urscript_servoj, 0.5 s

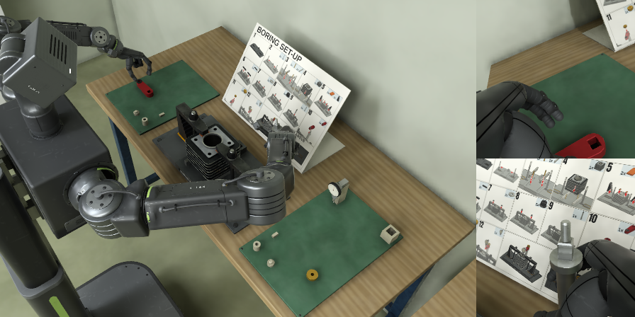R joints 100 40 -124 89 95 -14 52, 611 -103 114, -7 55 -83, 99 13 1, 34, tips 13 16 105, 20 63 105, 5 62 105, -8 34 55, -18 33 50. L joints 98 87 -123 92 118 -28 -7, 480 446 69, 1 -37 -93, -100 -2 0, 41, tips 13 -12 104, 20 -66 105, 5 -66 105, -8 -34 56, -18 -33 50. Torso joints 707. Base. Camera -61 -804 1162, 40 51 -76, 79 -61 0
servoj([1.7405, 0.6899, -2.1668, 1.5515, 1.6593, -0.2421, 0.9106]) # right
rq_move(147) # right
set_thumb([0.013, 0.016, 0.105]) # right
set_index([0.020, 0.063, 0.105]) # right
set_middle([0.005, 0.062, 0.105]) # right
set_ring([-0.008, 0.034, 0.055]) # right
set_little([-0.018, 0.033, 0.050]) # right
servoj([1.7188, 1.5210, -2.1393, 1.6134, 2.0552, -0.4951, -0.1207]) # left
rq_move(125) # left
set_thumb([0.013, -0.012, 0.104]) # left
set_index([0.020, -0.066, 0.105]) # left
set_middle([0.005, -0.066, 0.105]) # left
set_ring([-0.008, -0.034, 0.056]) # left
set_little([-0.018, -0.033, 0.050]) # left
set_torso([0.707])
set_base([0.000, 0.000, 0.0000])

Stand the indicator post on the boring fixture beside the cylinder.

servoj([1.8024, 0.5579, -2.1891, 1.6101, 1.3598, -0.4527, 0.9404]) # right
rq_move(148) # right
set_middle([0.005, 0.063, 0.105]) # right
set_ring([-0.008, 0.034, 0.056]) # right
servoj([1.7216, 1.5228, -2.1379, 1.6146, 2.0522, -0.4993, -0.1177]) # left
rq_move(124) # left
set_index([0.020, -0.067, 0.105]) # left
set_ring([-0.008, -0.033, 0.056]) # left
set_little([-0.018, -0.033, 0.049]) # left
set_torso([0.706])
set_base([0.000, 0.000, -0.0001])
